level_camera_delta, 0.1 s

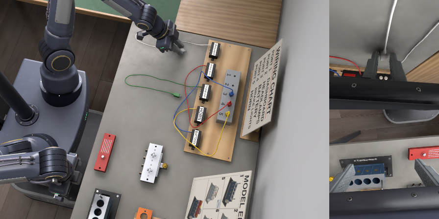R -281 1248 259, 0 100 0, 23 0 97, 110. L 63 1401 811, 57 82 -9, 15 0 99, 20. Base. Camera 1420, 0 93 37, 100 0 0

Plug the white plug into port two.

R500500500 L500500499500500500480 B500500500
